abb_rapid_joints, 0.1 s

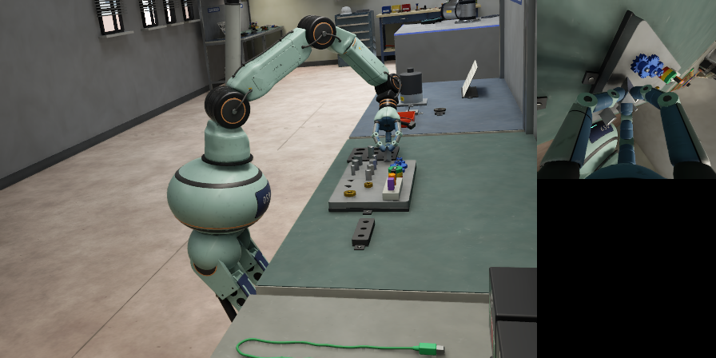R joints -38 48 82 -39 81 148, 445 186 51, 0 -71 -70, 1 -70 71, 9, tips 0 -11 146, 12 7 146, -10 6 146. Torso joints 282. Base. Camera 627 -1763 572, -28 92 -29, 96 26 -11
MoveAbsJ [-37.9,47.7,81.7,-38.6,80.7,147.6], vmax, fine, tool0;
g_MoveTo 8.5;
Set_thumb [0.0,-10.7,146.2];
Set_index [12.2,7.4,145.7];
Set_middle [-10.2,6.1,145.9];
Set_torso [281.5];
Set_base [0.0,0.0,0.0];

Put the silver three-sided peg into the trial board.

MoveAbsJ [-37.6,45.0,83.6,-37.4,78.6,145.6], vmax, fine, tool0;
g_MoveTo 0.0;
Set_thumb [0.0,2.1,139.2];
Set_index [-2.6,-1.2,136.6];
Set_middle [4.5,-2.8,137.1];
Set_base [0.0,-0.1,0.0];
